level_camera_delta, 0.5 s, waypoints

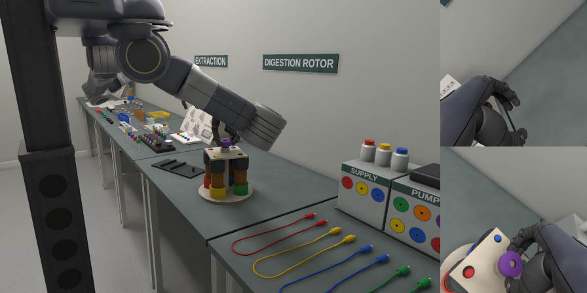R 16 276 974, 0 100 0, 90 1 43, 35, tips 7 21 123, 24 71 125, 6 72 125, -10 43 56, -22 42 51. L -128 213 1335, 0 100 0, -93 0 -36, 36, tips 15 -21 124, 24 -72 126, 6 -73 125, -10 -40 66, -21 -39 60. Base. Camera 1245, 0 29 96, 100 1 0

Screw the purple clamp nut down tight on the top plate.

R500492500500501500510t507495501i500505500m500504500r501497506l500498505 L499499500501500500501t500500500i500500500r500500499l500500500 B499500500
